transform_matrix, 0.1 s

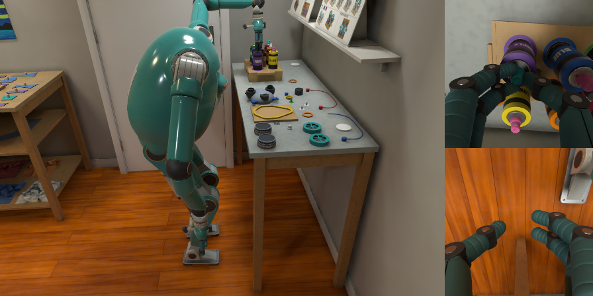R 42 -310 314, -1 -1 -100, -1 100 -1, 30, tips 0 -24 145, 12 23 147, -12 23 147. L 387 487 1000, 1 -4 -100, 0 100 -4, 3, tips 0 12 145, 12 -11 147, -12 -5 147. Base. Camera 140 -1322 1435, 1 86 -51, 100 -4 -4
right matrix: -1.000 -0.006 -0.010 0.042 -0.006 1.000 -0.010 -0.310 0.010 -0.010 -1.000 0.314; gripper: 0.030; thumb: 0.000 -0.024 0.145; index: 0.012 0.023 0.147; middle: -0.012 0.023 0.147
left matrix: -1.000 0.004 0.011 0.387 0.003 0.999 -0.038 0.487 -0.011 -0.038 -0.999 1.000; gripper: 0.003; thumb: 0.000 0.012 0.145; index: 0.012 -0.011 0.147; middle: -0.012 -0.005 0.147
base: 0.000 0.000 0.000

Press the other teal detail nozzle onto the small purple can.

right matrix: -1.000 -0.006 -0.010 0.041 -0.006 1.000 -0.010 -0.310 0.010 -0.010 -1.000 0.314; gripper: 0.029; thumb: 0.000 -0.024 0.146
left matrix: -1.000 0.004 0.011 0.387 0.003 0.999 -0.038 0.487 -0.011 -0.038 -0.999 1.001; gripper: 0.008; thumb: 0.000 0.015 0.145; index: 0.012 -0.014 0.147; middle: -0.012 -0.008 0.147
